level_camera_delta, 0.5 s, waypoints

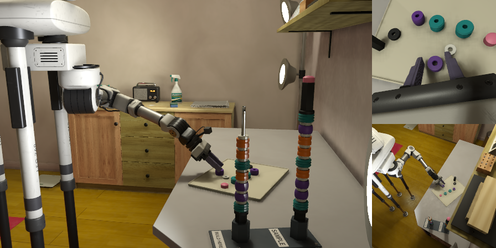R 128 457 1333, 73 67 -15, -19 -1 -98, 43. Base. Camera 499, 0 21 98, 100 1 0

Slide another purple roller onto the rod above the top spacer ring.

R500515500500500500460 B500500500
